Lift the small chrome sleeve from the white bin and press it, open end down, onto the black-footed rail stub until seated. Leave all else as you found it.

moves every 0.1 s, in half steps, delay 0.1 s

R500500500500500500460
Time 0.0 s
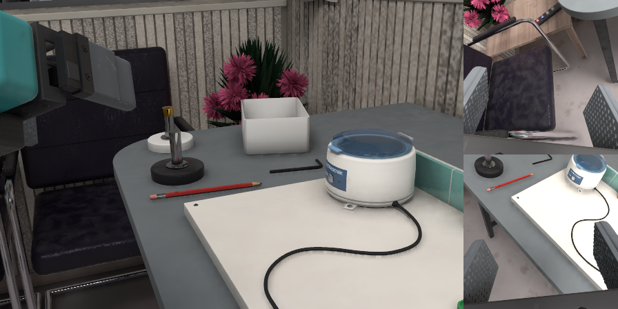C518 R468515351544541580589466469094 L384534472573545551515562423094

R503502510501496502460
R507504528507492505460
R511508550512486508460
R513510571516478513460
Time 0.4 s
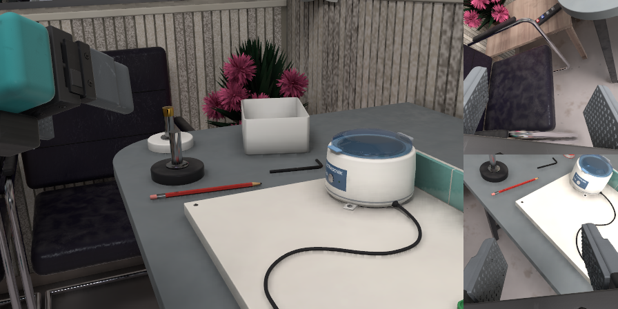C518 R469516355539539583591470472069 L384534472573545551515562423094

R517514589514472517462
R524516604511468520500
R525514608506468521500
R524516611502468522500
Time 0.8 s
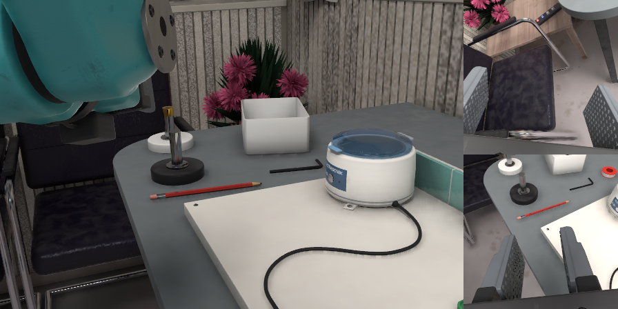C518 R473519375515534593598484490033 L384534472573545551515562423094

R523516609496470521500
R525516608489472519500
R525514605484476515500
R526516607482480512500
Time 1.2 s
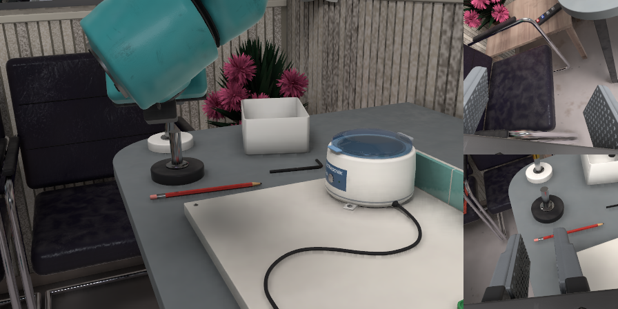C518 R479523400487539591599500514026 L384534472573545551515562423094

R528518606480484511500
R528522606476488509500
R528522606474492503500
R530522606474496500500
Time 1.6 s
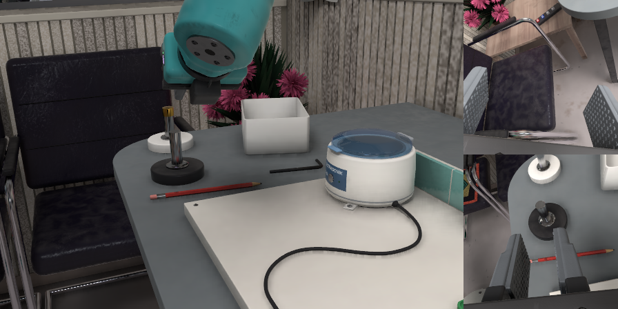C518 R485527424473552581596510525026 L384534472573545551515562423094

R533524606475502497500
R533528606477506493500
R531528603480510491500
R532532605481514489500
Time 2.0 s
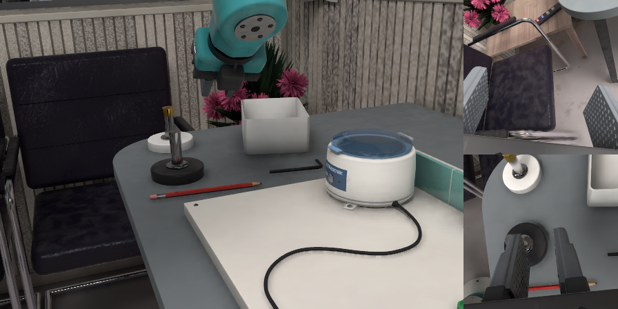C518 R492532447475567570597512522026 L384534472573545551515562423094

R531532598484518487500
R531532590489518486500
R526528574496516488500
R522526559497514490500
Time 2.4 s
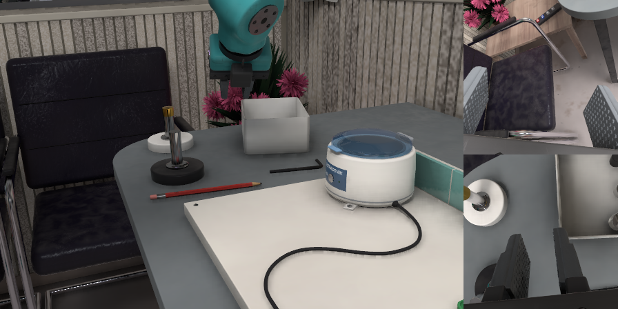C518 R499539468489576565599505510026 L384534472573545551515562423094

R516518546498512491500
R510514528501510494500
R507510515
hold
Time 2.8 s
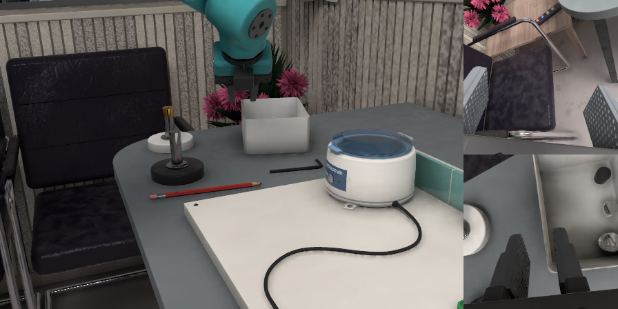C518 R502542477498577564600500502026 L384534472573545551515562423094

hold
R500502500
R500514503
R501526507
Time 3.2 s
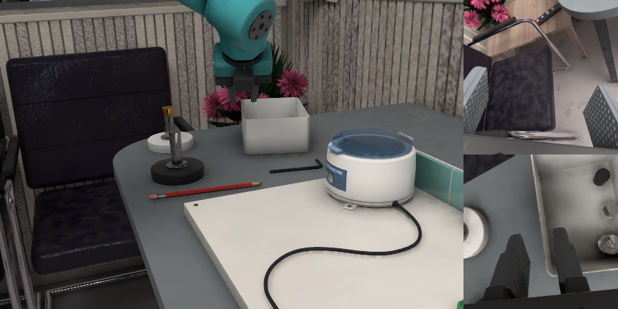C518 R502543478499576565600500502026 L384534472573545551515562423094

R500540513
R500548516
R500548516
R500540516
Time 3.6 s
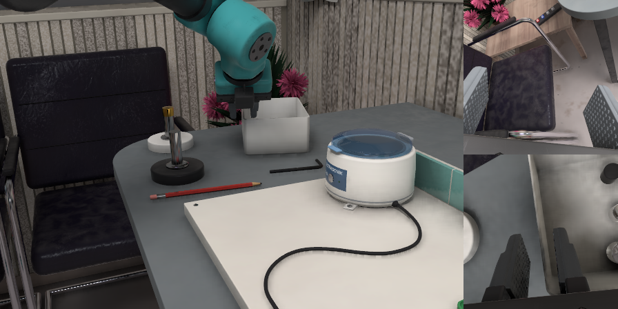C518 R502553481499576564600500502026 L384534472573545551515562423094

R500530513
R501522507
hold
R498504501
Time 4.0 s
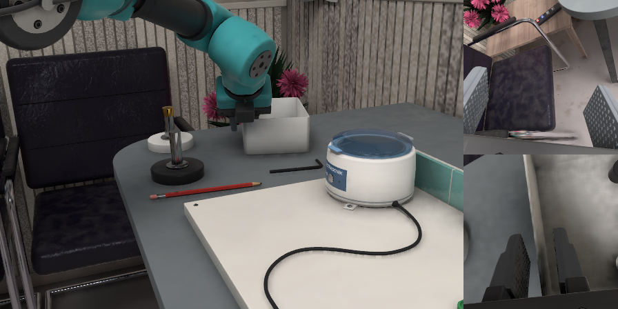C518 R502558483499576564600500502026 L384534472573545551515562423094

R500500500498500501474
hold
R500500500
hold
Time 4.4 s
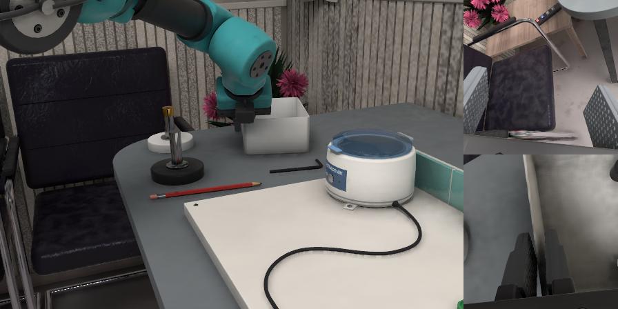C518 R502558483498577564600501502008 L384534472573545551515562423094

hold
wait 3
R500492500
R499482498502500499500
R499472498
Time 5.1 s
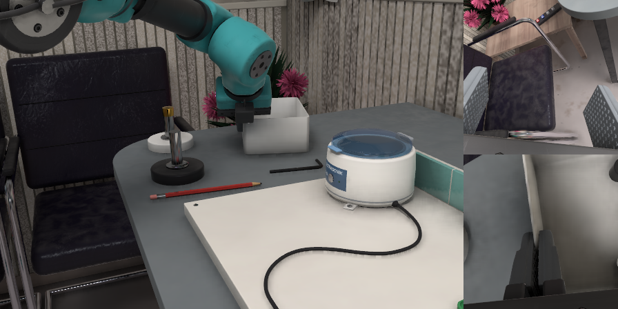C518 R502558483498577564600501502003 L384534472573545551515562423094

R498468497
R498470497
R498480497
R499490498
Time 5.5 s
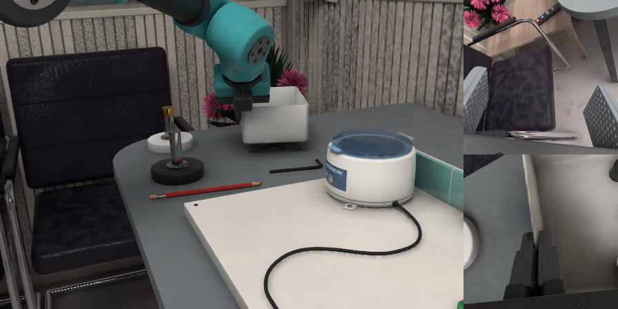C518 R501551482499577564600500502003 L384534472573545551515562423094

hold
hold
R498492491
R494488477
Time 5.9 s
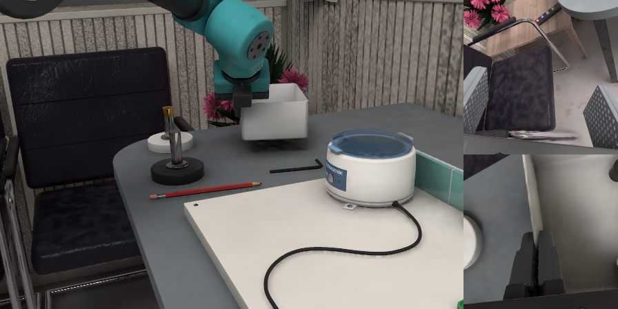C518 R501550482499577564600500502003 L384534472573545551515562423094

R491486456
R486492440502498499500
R482494425502494499500
R478496415499494498500
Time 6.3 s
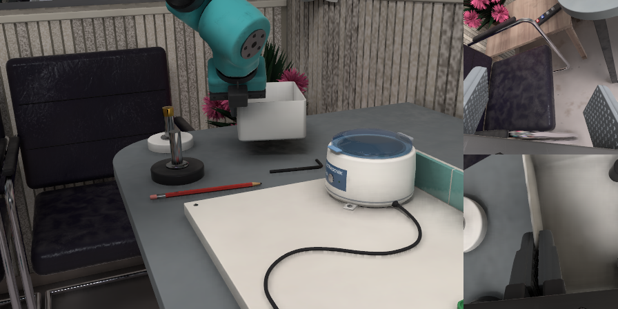C518 R499548473499576565600500502003 L384534472573545551515562423094

R477496406497494500500
R476498409498492501500
R477498406500492500500
R476496409500494500500
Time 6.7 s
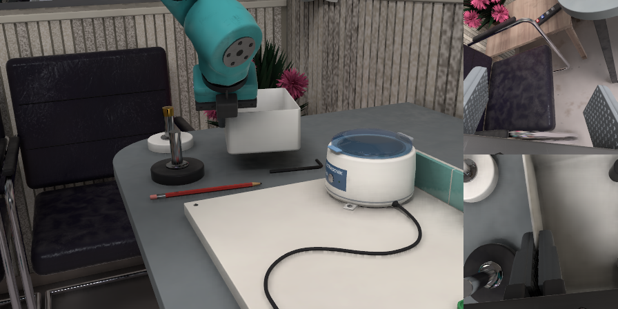C518 R494548454496576565600499507003 L384534472573545551515562423094

R479496409498494501500
R482498407498494501500
R492500407500494500500
R502500406
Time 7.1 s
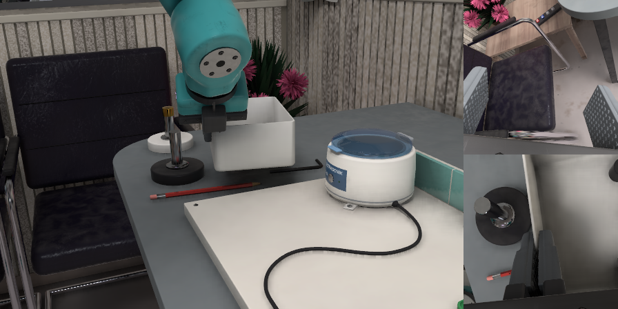C518 R489547433493576564599500511003 L384534472573545551515562423094

R508500407500496500500
R509500406
R511500407500496500500
R511498407500496500500
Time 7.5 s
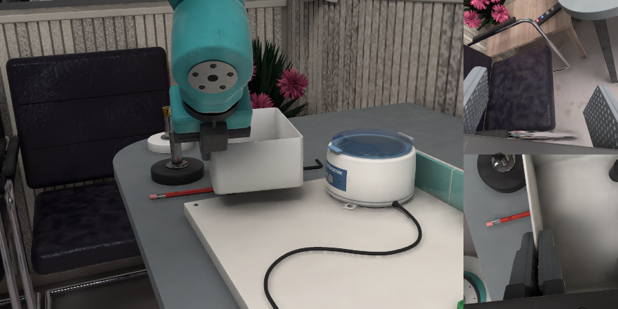C518 R490547412492576564599499514003 L384534472573545551515562423094

R509502419
R508506430500498500500
R505518455
R504528476
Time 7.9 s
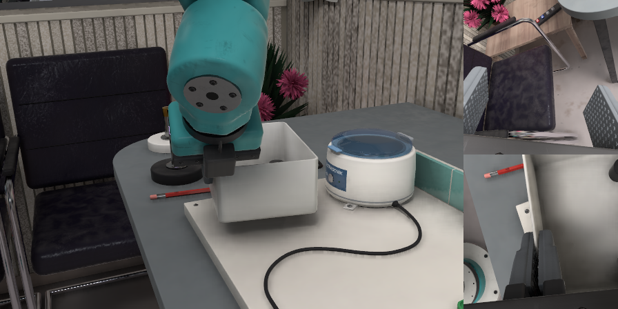C518 R491548394490576564599500516003 L384534472573545551515562423094

R501526492
R500518497500500500515
R500508500
hold
